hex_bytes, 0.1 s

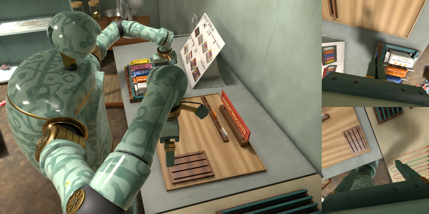R 1 524 437, 0 100 0, 8 0 -100, 110. L -1 701 1048, 0 99 12, -98 3 -18, 3. Base. Camera 838, -2 66 75, 100 3 0

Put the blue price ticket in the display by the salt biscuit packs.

8008008008008008000007F580B8027F77FC800FFF800800800
